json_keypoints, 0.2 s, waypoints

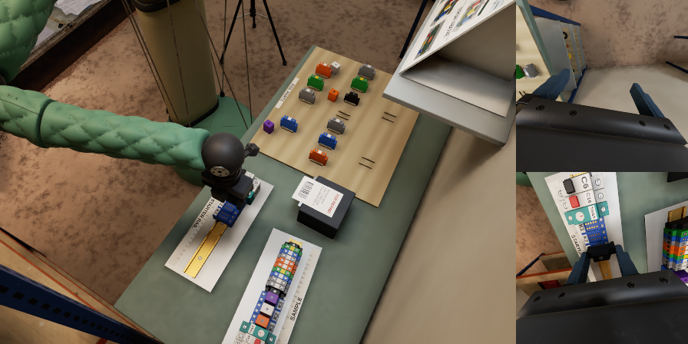R 728 -403 114, 0 0 -100, 95 33 1, 47. L 498 548 253, 0 0 -100, 0 100 0, 110. Base. Camera 1075 -625 953, -37 34 -86, 67 74 0
{"right": {"points": [727.6, -403.6, 234.5, 696.6, -414.2, 114.3, 759.7, -392.4, 114.7]}, "left": {"points": [498.3, 548.2, 373.3, 497.8, 612.7, 253.1, 498.4, 482.7, 253.5]}, "base": [0.0, 0.0, 0.000]}

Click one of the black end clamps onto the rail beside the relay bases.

{"right": {"points": [730.2, -441.4, 214.2, 702.1, -450.7, 94.2, 757.6, -431.4, 94.1]}, "left": {"points": [499.0, 548.6, 372.7, 498.6, 613.3, 252.5, 499.1, 483.3, 252.8]}, "base": [0.0, 0.0, -0.001]}
